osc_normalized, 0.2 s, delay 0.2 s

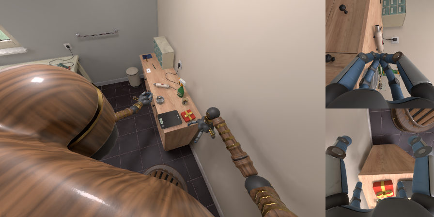R 586 -42 87, 0 0 -100, 0 100 0, 195, tips 0 -110 179, 109 0 179, 0 109 179, -109 0 179. L 711 575 74, 98 4 -19, 12 65 75, 4, tips 0 12 178, 11 0 178, 0 -12 178, -11 0 178. Camera 97 41 968, 48 30 -82, 52 -85 0

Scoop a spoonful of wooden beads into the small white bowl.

[0.000, 0.000, 0.000, 0.000, 0.000, 0.000, -1.00, 0.000, 0.000, 0.000, 0.000, 0.000, 0.000, 0.000, 0.000, 0.000, 0.000, 0.000, 0.000, 0.000, -0.016, 0.035, 0.221, 0.006, -0.015, 1.00, 0.000, 0.000, 0.000, 0.000, 0.000, 0.000, 0.000, 0.000, 0.000, 0.000, 0.000, 0.000]
